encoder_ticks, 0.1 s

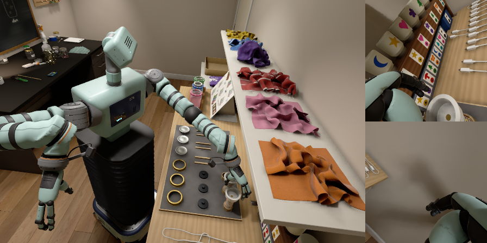R joints 113 117 -84 128 -145 126 -136, 359 -461 321, 0 0 -100, 50 -87 0, 81, tips 13 -10 103, 18 89 104, 3 90 105. L joints 79 11 -29 48 53 -87 52, 690 19 147, 0 0 -100, -99 17 0, 71, tips 13 2 104, 20 -81 106, 5 -81 106. Torso joints 253. Base. Camera 759 -533 852, -42 67 -61, 81 58 7
3329,3380,1094,3500,393,3479,500,81,13,-10,103,18,89,104,3,90,105,2947,2169,1722,2595,2647,1062,2640,71,13,2,104,20,-81,106,5,-81,106,253,0,0,2048

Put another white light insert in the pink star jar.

3329,3379,1094,3500,392,3480,500,81,13,-10,103,18,89,104,3,90,105,2924,2168,1714,2608,2635,1076,2643,78,13,6,104,20,-86,106,5,-85,106,253,0,0,2048
